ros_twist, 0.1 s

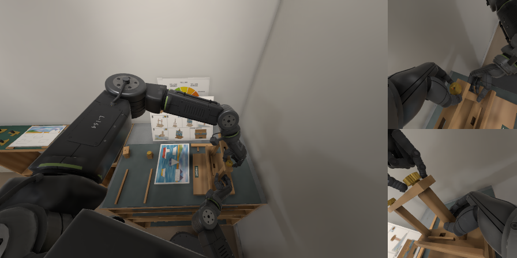R 406 -21 154, 91 33 -24, 28 -94 -20, 15, tips 12 24 104, 18 51 105, 3 52 105, -9 52 103, -23 48 92. L 418 -38 259, -5 21 -98, 24 95 19, 14, tips 13 -22 105, 12 -59 106, 6 -38 53, -8 -35 47, -18 -35 43. Base. Head 17 46. Camera 130 23 722, 66 20 -72, 29 -96 0

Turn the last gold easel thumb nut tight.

right_twist: {linear: {x: 0.000, y: 0.000, z: 0.000}, angular: {x: 0.00, y: 0.00, z: 0.00}}
right_gripper: {position: 0.000}
right_thumb: {thumb_x: 0.000, thumb_y: 0.000, thumb_z: 0.000}
right_index: {index_x: 0.000, index_y: 0.000, index_z: 0.000}
right_middle: {middle_x: 0.000, middle_y: 0.000, middle_z: 0.000}
right_ring: {ring_x: 0.000, ring_y: 0.000, ring_z: 0.000}
right_little: {little_x: 0.000, little_y: 0.000, little_z: 0.000}
left_twist: {linear: {x: -0.001, y: 0.001, z: -0.004}, angular: {x: 0.12, y: -0.34, z: 1.76}}
left_gripper: {position: 0.022}
left_thumb: {thumb_x: 0.000, thumb_y: 0.011, thumb_z: 0.000}
left_index: {index_x: 0.000, index_y: 0.000, index_z: 0.000}
left_middle: {middle_x: 0.000, middle_y: 0.000, middle_z: 0.025}
left_ring: {ring_x: 0.000, ring_y: 0.005, ring_z: 0.021}
left_little: {little_x: 0.001, little_y: 0.016, little_z: 0.027}
cmd_vel: {linear: {x: 0.000, y: 0.000}, angular: {z: 0.00}}
head: {pan: 0.00, tilt: 0.00}
